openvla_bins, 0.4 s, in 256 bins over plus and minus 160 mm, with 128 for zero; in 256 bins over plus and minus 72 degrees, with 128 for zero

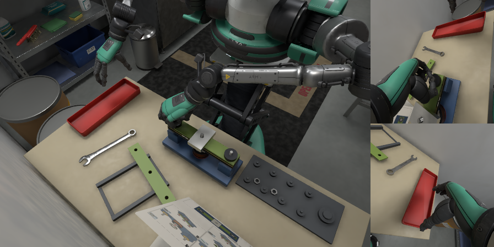R -259 -181 876, 4 60 80, -74 56 -38, 96, tips 15 -12 123, 21 106 124, 4 106 125, -13 107 122, -28 104 102. L -29 -4 737, 4 59 81, 99 -11 3, 3, tips 17 -33 106, 18 -60 108, 7 -44 65, -9 -40 58, -21 -40 53. Base. Camera 1542, -3 -60 -80

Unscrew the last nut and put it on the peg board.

128 128 128 128 128 128 255 128 128 128 128 128 128 128 128 128 128 128 128 128 128 128 129 128 127 124 80 63 0 128 128 128 128 128 128 128 127 127 127 127 127 128 128 128 128 128 128
